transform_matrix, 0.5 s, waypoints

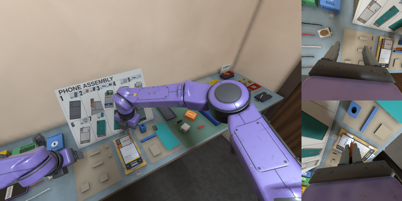R 545 -13 894, 1 0 -100, -57 -82 0, 11. L 455 225 909, 49 -3 -87, 22 -96 15, 70. Base. Camera 131 -18 1450, 73 -17 -66, -22 -97 0
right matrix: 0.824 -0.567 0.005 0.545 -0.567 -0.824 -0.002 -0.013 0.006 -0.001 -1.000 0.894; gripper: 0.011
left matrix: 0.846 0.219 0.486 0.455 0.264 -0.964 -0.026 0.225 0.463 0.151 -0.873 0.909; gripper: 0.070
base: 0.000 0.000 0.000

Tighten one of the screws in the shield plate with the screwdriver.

right matrix: -0.269 -0.963 -0.003 0.542 -0.963 0.269 0.000 -0.015 0.000 0.003 -1.000 0.892; gripper: 0.000
left matrix: 0.847 0.219 0.485 0.456 0.265 -0.964 -0.028 0.224 0.461 0.152 -0.874 0.909
